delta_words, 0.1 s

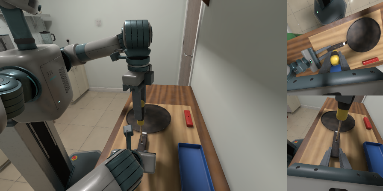R -23 455 346, 10 71 70, 99 0 -15, 29. L -19 291 389, 0 100 0, 34 0 94, 29. Base. Camera 505, -1 49 87, 100 2 0

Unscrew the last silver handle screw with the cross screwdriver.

R right 0 tipaway 0 close 29 L right 1 down 3 away 2 cw 27 close 29 B500500500
